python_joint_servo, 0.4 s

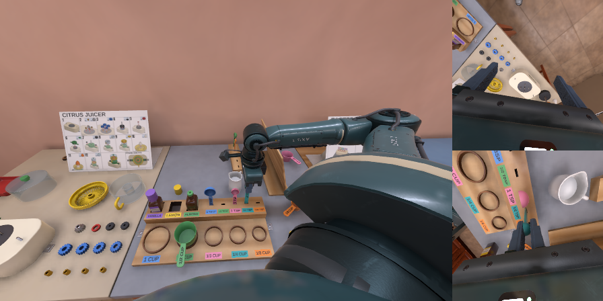R joints 67 85 -78 133 -99 83 -5, 309 -331 138, 0 -1 -100, 80 -60 1, 12. L joints 126 60 -99 96 -69 111 -142, 420 332 401, -1 0 -100, 0 100 0, 110. Torso joints 485. Base. Head -40 38. Camera 96 -55 566, 61 -50 -61, -64 -77 0
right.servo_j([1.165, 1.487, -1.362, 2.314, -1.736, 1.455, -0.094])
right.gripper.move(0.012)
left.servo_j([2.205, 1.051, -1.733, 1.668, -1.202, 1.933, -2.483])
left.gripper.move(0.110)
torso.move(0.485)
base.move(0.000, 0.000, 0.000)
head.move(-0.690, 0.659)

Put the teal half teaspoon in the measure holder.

right.servo_j([1.148, 1.483, -1.373, 2.308, -1.757, 1.434, -0.092])
right.gripper.move(0.000)
head.move(-0.689, 0.659)
